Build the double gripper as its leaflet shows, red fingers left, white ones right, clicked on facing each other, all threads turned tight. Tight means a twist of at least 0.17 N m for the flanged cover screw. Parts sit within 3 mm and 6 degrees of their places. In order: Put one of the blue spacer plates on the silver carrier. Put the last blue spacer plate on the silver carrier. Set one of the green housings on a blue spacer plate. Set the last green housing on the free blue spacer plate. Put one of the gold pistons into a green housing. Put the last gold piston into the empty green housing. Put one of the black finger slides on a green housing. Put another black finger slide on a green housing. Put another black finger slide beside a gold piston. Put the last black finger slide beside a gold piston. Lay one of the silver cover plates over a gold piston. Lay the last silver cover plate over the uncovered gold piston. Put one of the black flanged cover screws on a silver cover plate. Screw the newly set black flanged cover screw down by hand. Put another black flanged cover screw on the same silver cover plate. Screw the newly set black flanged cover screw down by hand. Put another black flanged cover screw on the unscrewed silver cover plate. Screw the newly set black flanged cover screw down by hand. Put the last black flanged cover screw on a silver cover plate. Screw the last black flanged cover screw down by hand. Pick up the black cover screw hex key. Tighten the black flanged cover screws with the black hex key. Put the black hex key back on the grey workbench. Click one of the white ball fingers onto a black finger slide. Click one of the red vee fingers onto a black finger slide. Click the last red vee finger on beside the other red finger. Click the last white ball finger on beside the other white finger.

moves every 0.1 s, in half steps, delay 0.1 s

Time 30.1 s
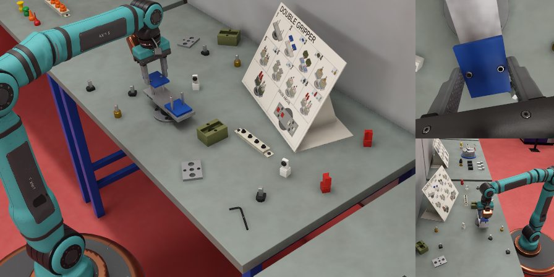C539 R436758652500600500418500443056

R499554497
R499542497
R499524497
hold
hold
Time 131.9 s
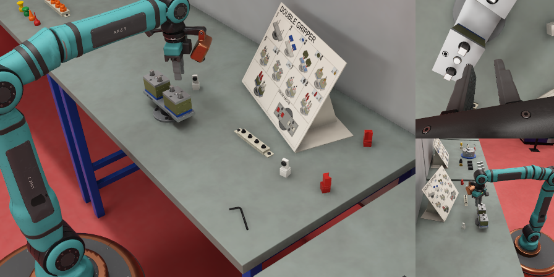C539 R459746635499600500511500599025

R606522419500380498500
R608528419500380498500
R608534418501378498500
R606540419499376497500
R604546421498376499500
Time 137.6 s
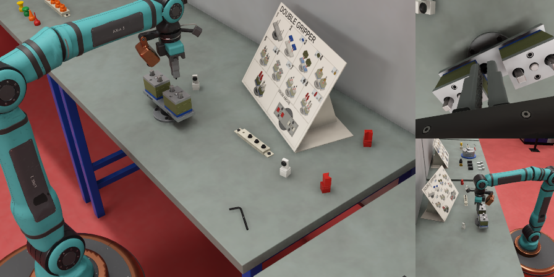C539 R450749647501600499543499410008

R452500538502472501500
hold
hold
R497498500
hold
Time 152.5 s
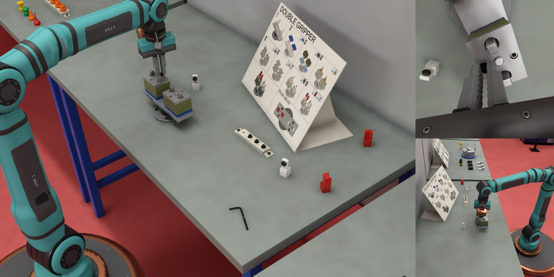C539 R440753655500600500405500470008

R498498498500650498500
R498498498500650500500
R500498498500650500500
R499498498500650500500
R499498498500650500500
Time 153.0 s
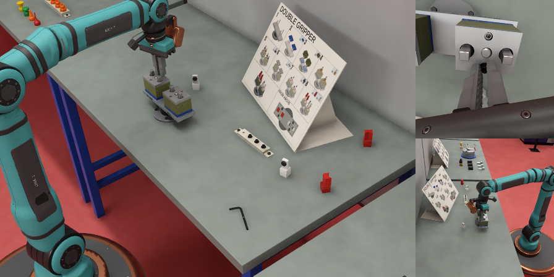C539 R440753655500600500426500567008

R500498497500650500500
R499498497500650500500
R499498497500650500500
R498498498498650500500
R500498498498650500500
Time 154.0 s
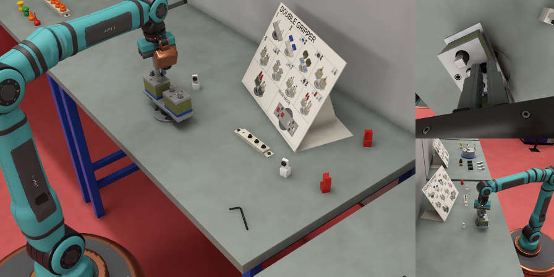C539 R440753655500600500595500530008

R498498498500646500500
R498498498500612500500
R500498498500564500510
R499498498500490500507
R499498498500424500500
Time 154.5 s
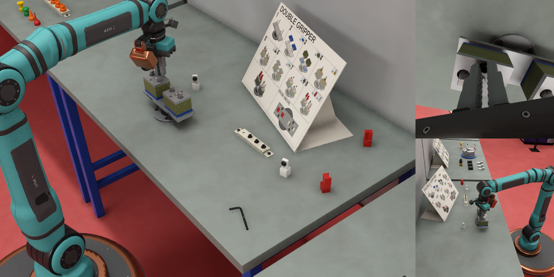C539 R440753655500600500588500453018

R499498498500378500500
R499496498500358500500
R498496498500352500500
R498496498500350500500
R499498498500350500500
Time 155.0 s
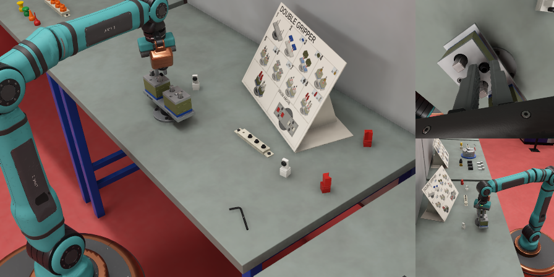C539 R440753655500600500594500534015

R499498497500350500500
R500498497500350500500
R499498498500350500500
R499498498502350499500
R498498499502350499500
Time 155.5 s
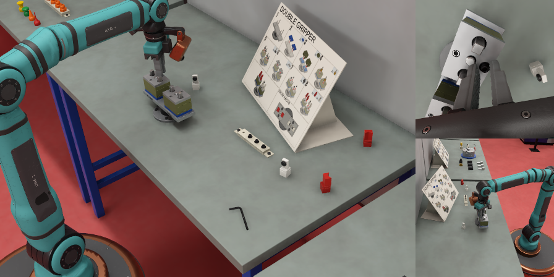C539 R440753655500600500518500598015

R498498498502350500500
R498498498500348500500
R499498497500348500500
R499498497500350500500
R499496499501350499500
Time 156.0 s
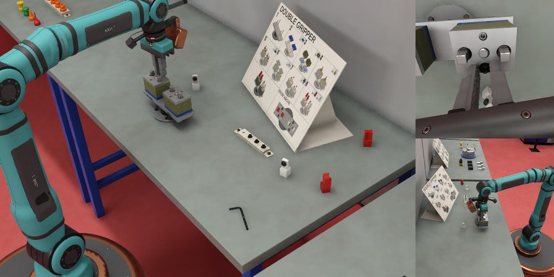C539 R440753655500600500423500564015

R499496498502350499500
R499498498500350500500
R500498498500350500500
R500498498500350500500
R499498498500350500500
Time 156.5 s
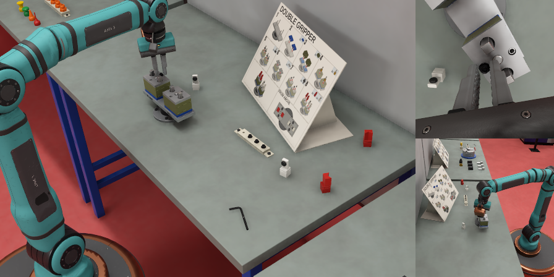C539 R440753655500600500406500466015

R499498497500350500500
R498498499500350500500
R499498498500350500500
R499498498500378500500
R499498498498424501500
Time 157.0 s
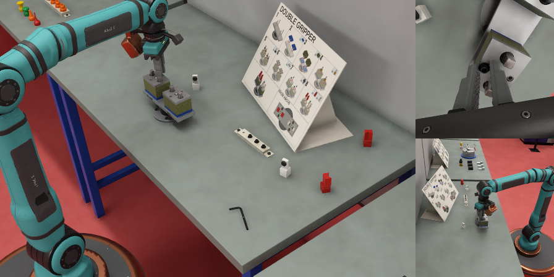C539 R440753655500600501482501402015

hold
hold
hold
hold
R498498498500546500485
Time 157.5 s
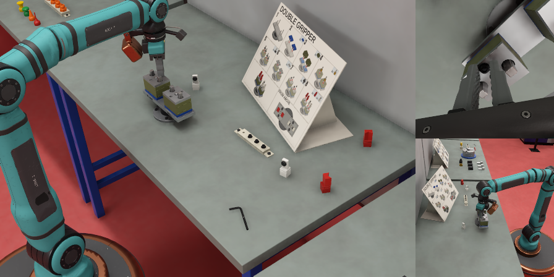C539 R440753655500600500506500400015

R498498498502592500500
R498498498500632500500
R498498498500646500500
R499498498500650500500
R499498498500652500500
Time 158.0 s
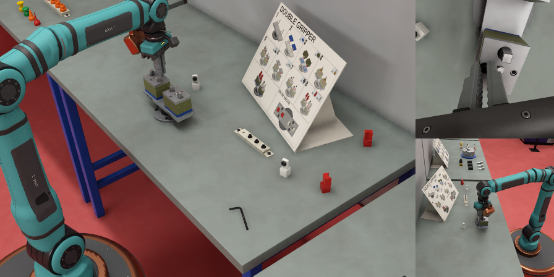C539 R440753655500600500441500419008

R499498499501650499500
R500498497501650498500
R499498497501650498500
R498498498500650500500
R498498498500650500500
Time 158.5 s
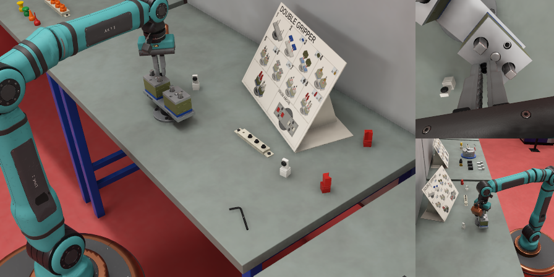C539 R440753655500600500401500511008

R500498498500650500500
R499496498500650500500
R499496498500650500500
R500496497500650500500
R499496497498650499500
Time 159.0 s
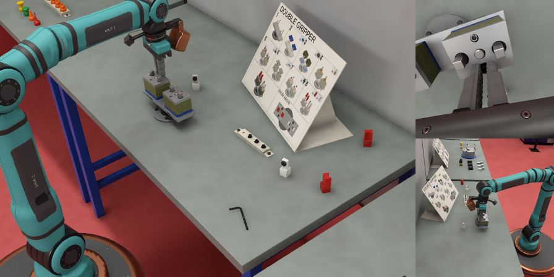C539 R440753655500600500460500591008

R499496497498652499500
R500496498498652500500
R500496498500650500500
R499496498500650500500
R499496498500650500500
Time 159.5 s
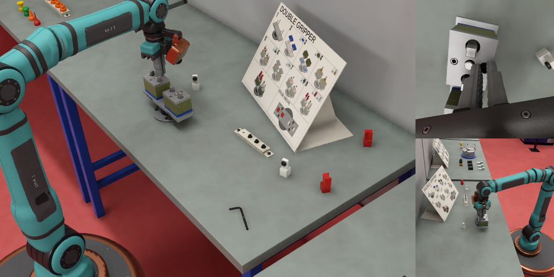C539 R440754655500600500559500580008

R500496497500650500500
R500496497500650500500
R499496497500650500500
R498496498500648500500
R498496496500612500500
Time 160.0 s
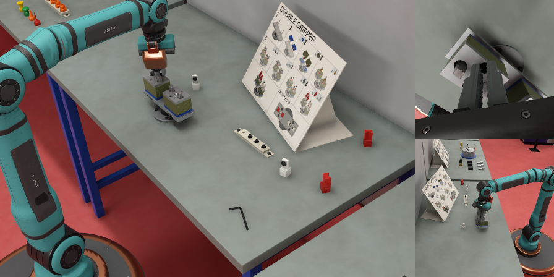C539 R440754655500600500599500489008

R499496496500568500510
R498496496500526500507
hold
hold
R500498500500496500500
R499498498500464500500
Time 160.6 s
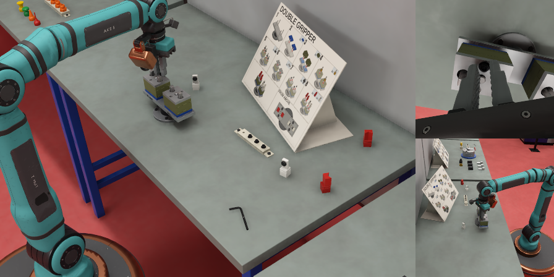C539 R440753655501600500587500451015

R499498498500422500500
R499498498500384500500
R499498498500364500500
R498498498500358500500
R498498498500358500500
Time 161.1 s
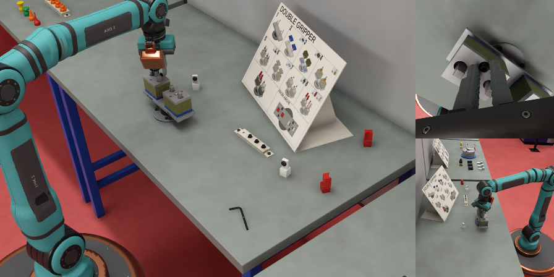C539 R440753655500600500600500501015

R498498498500358500500
R498498499500358500500
R498498499500358500500
R499496499500358500500
R499496498502358499500
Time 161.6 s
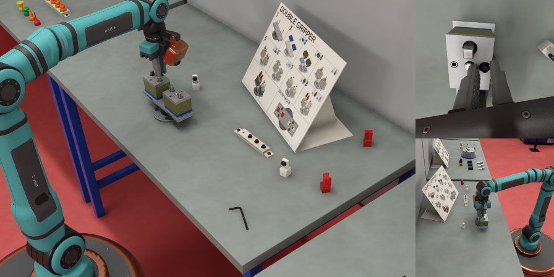C539 R440753655499600500554500584015

R499498498501356497500
R500498498502356498500
R498498498500358500500
R499498498500358500500
R499498497500360500500
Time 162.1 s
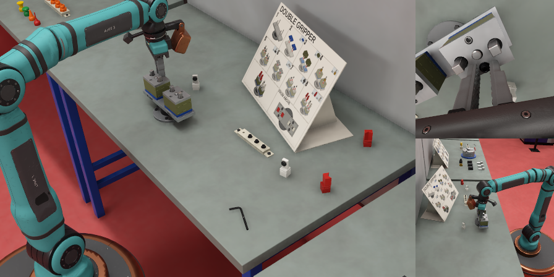C539 R440753655500600500458500591015

R500498497500392500500
R499496499500436500500
R499498498
hold
hold
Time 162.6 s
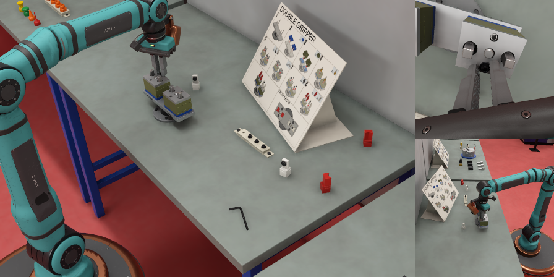C539 R440753655500600500411500545015

hold
R499498498500500500485
hold
hold
hold
R499498498500518500500
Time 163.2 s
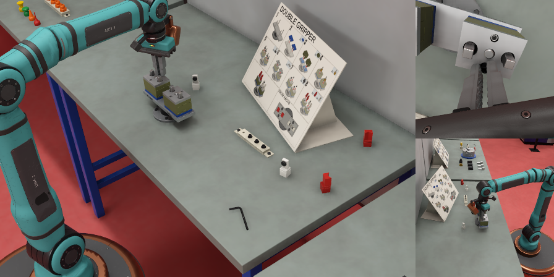C539 R440753655500600500411500545008

R499498498502558499500
R499498498502600499500
R499498498502628499500
R499498498500638500500
R500498497500642500500
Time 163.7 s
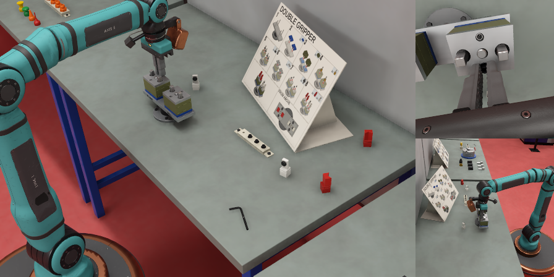C539 R440753655500600500445500584008

R499498497500642500500
R501498498500642500500
R500498498500642500500
R500496498500642500500
R499496498500642500500
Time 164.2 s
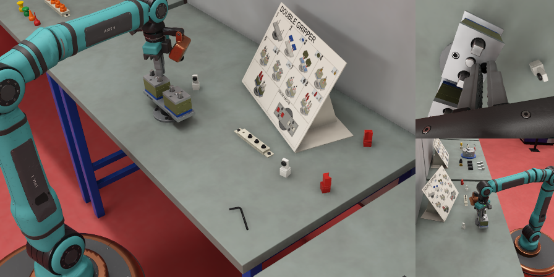C539 R440753655500600501540499592008

R501496497500642500500
R500496497500642500500
R500496497499644502500
R499496497499644502500
R499496496499644502500
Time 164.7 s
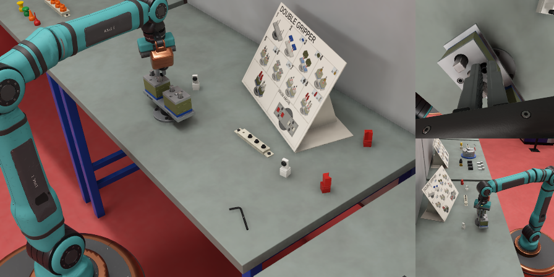C539 R440754655500600500599500517008

R498496496500626500500
R499496496500584500500
R499496496500544500500
hold
hold
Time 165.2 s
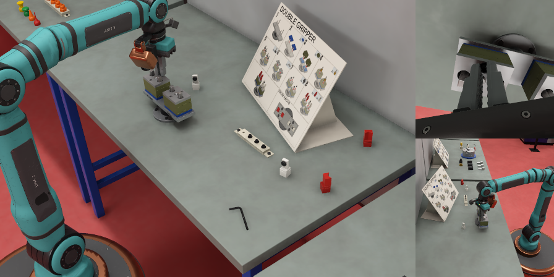C539 R440754655500600500588500452008

hold
R498496497500498500510
R498496497500498500507
hold
R499484498
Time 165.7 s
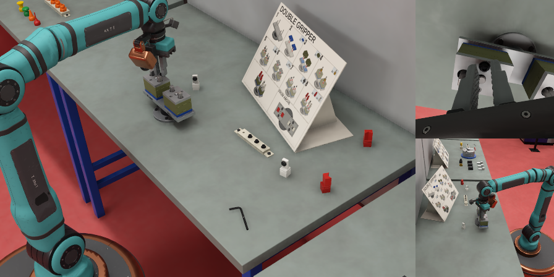C539 R440753655500600500587500451015

R501464497
R518452483500486500500
R539454462500470500511
R566468441500440500500
R581484425500416500500
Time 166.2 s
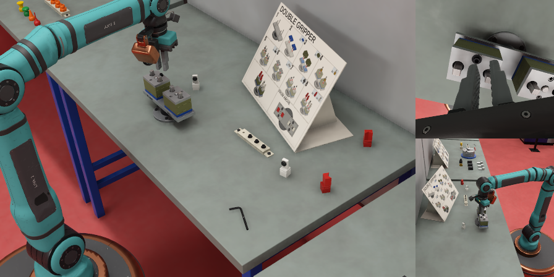C539 R443747652500600500591500459024

R594498416500396500500
R599508411500386498500
R601514407500380498500
R602518408498378498500
R601522408499378498500
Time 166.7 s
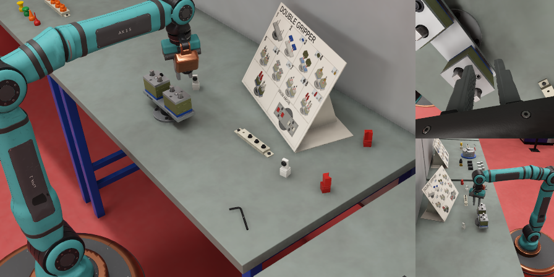C539 R462747636499600501595501531026

R602524408499378497500
R601526408499380497500
R600526407500380497500
R601528408500380497500
R600532409499378498500
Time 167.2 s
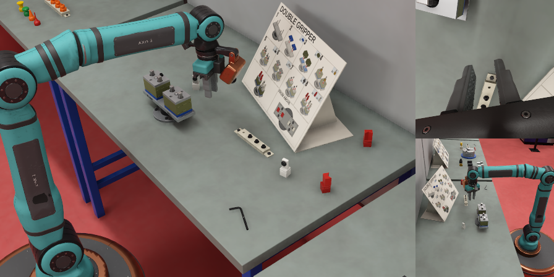C539 R483752618499600501540500591026

R600536410499378498500
R599544413500376498500
R593550417500384498500
R573556434498410498500
R549552454499442497500
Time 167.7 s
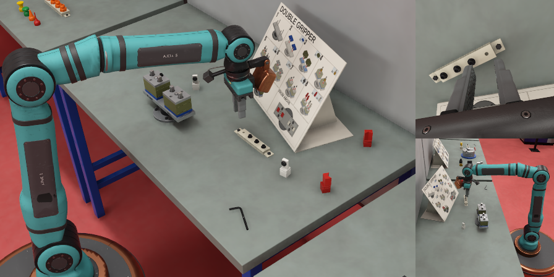C539 R503761600499600501459499591026

R524536476
R507518488
hold
hold
R499498502500500500500
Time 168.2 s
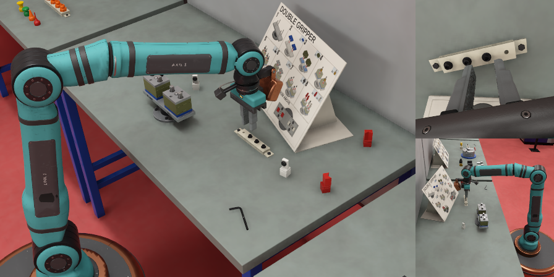C539 R507767596500600500443500582026

hold
R499510502
R498530503
R499544504
R499546504
R499538502
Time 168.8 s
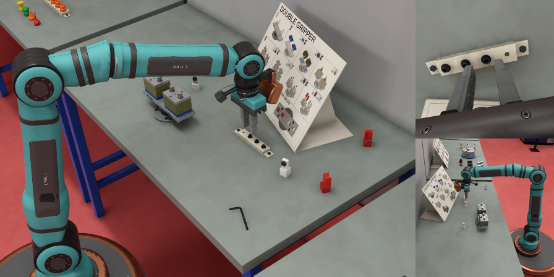C539 R507771596500600500443500582026

R497526501
R497516501
R497508501
hold
R497498501500500500474
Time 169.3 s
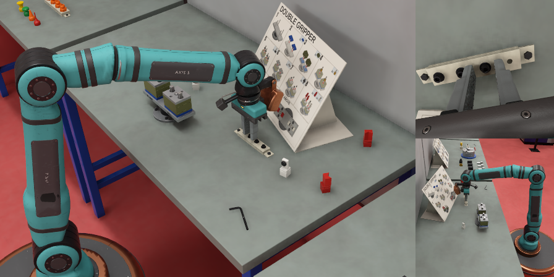C539 R508777597500600500443500582026

hold
hold
hold
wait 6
R496490502
R496482502
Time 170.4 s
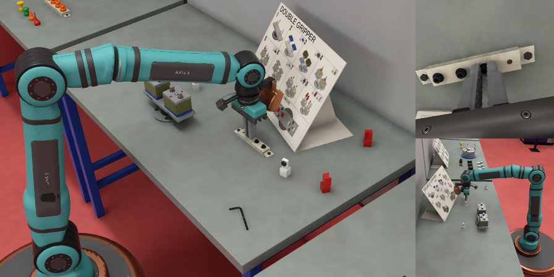C539 R508777597500600500443500582008

R497472501
R496466502500498500500
R488448506500486500500
R477430516500468500500
R456416530500436500500
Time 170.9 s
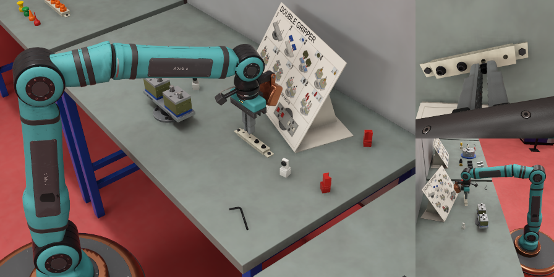C539 R507771597500600500441500580008

R437416542500408500500
R420422554500388500500
R410428561500380500500
R405438564500378500500
R403444566500378500500
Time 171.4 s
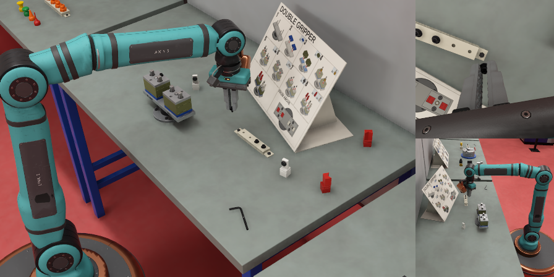C539 R494755606500600500404500526008

R400450567500378502500
R399454569500378502500
R398460571500376502500
R398464571501376503500
R395470570502376501500
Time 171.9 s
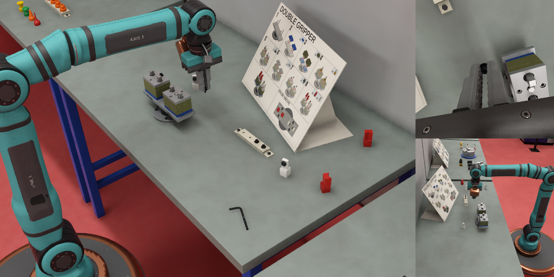C539 R474746620501600499417500444008

R394476571502378501500
R392484571501378502500
R392490573499376503500
R394496573501376502500
R395502572500376500500
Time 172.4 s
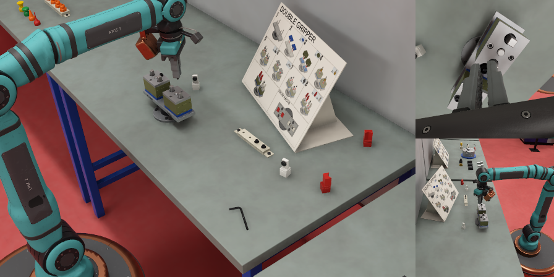C539 R453742635500600500488500401008

R394512572500378500500
R400522567500384500500
R420534554499412502500
R443540536501444503500
R469534520
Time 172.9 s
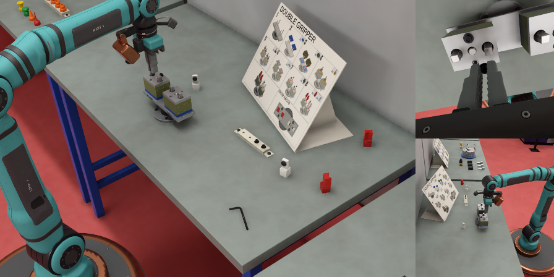C539 R434746648501600499560499420008

hold
R494506500
hold
hold
R498498499
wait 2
R500498497
hold
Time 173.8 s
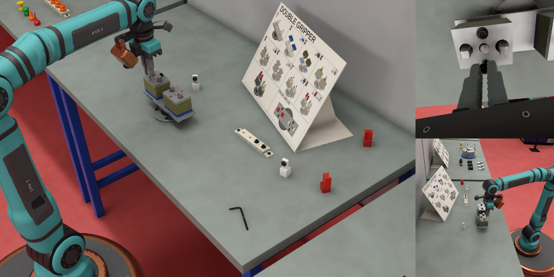C539 R431750650500600500566500425008

hold
R500506497
R500514497
R500520497
R500518497
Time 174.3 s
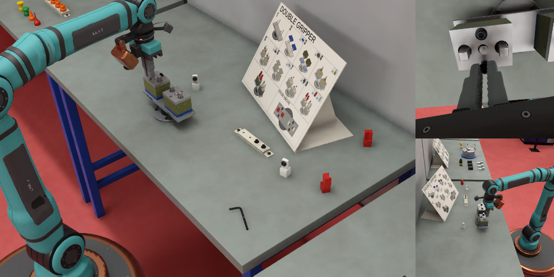C539 R432751649500600500566500425008

R500512497
hold
hold
R500500497500544500500
R500500497500590500500
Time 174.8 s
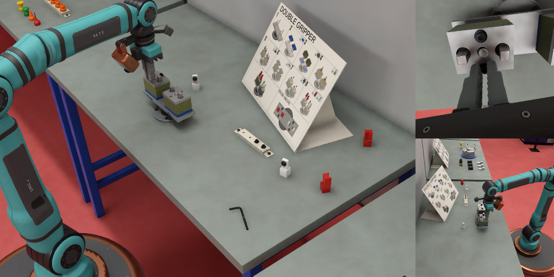C539 R432753649500600500566500424008

R500500497500628500500
R499500497500640500500
R499500497500644500500
R500500498500646500500
R500500498500646500500
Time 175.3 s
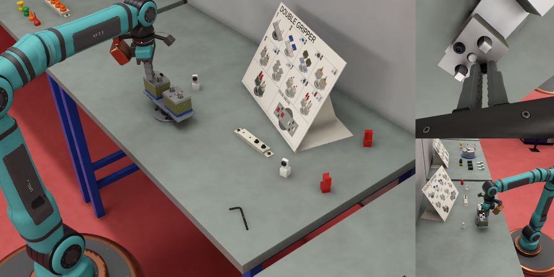C539 R432753649500600500486500401008

R500500498500646500500
R499500498500646500500
R499498498500646500500
R498498499501646498500
R499498497501644498500
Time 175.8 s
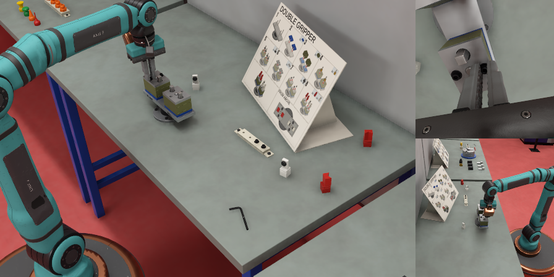C539 R432753649499600500409499460008

R501498498501644498500
R500498498500644500500
R500498498500644500500
R499498498500644500500
R499498498499644498500
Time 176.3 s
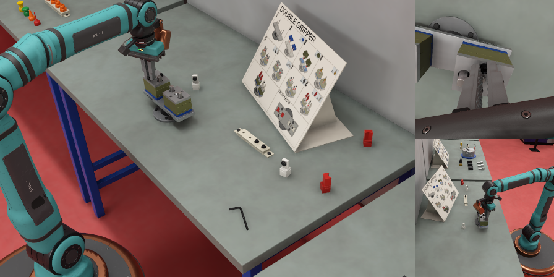C539 R432753649500600500417499556008

R499498498499644498500
R500498497500644500500
R499498497500644500500
R501498498500644500500
R500498498498644500500
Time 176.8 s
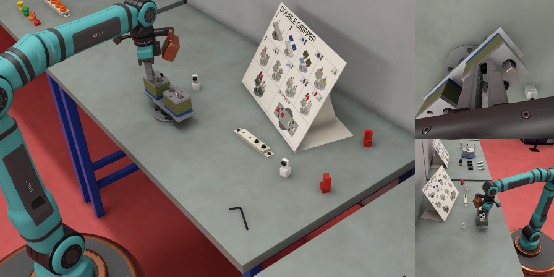C539 R432753649500600501502499600008

R500498498500644500500
R499498498500644500500
R499498498500644500500
R499498499500644500500
R500498497500644500500
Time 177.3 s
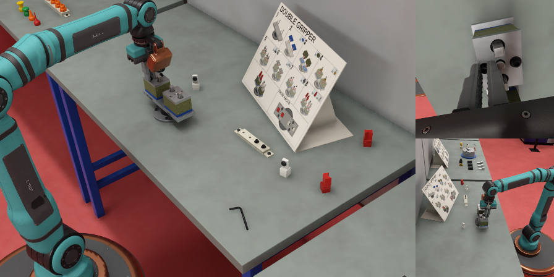C539 R432753649500600500586500552008

R499498497500644500500
R500498498500644500500
R500498498500618500500
R500498498500574500510
R499498498500504500506
